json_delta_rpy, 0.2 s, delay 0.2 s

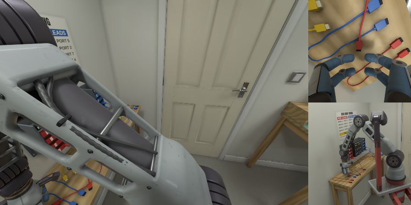R 665 359 857, 0 7 -100, -100 -7 0, 20, tips 18 -18 131, 18 18 130, -18 18 130, -18 -18 131. Base. Camera 277 131 1414, 65 -56 -51, -65 -76 0

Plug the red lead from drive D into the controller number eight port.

{"arm": {"position": {"x": 2.0, "y": -3.2, "z": -3.9}, "rotation": {"roll": -8.0, "pitch": -0.6, "yaw": -2.7}}}
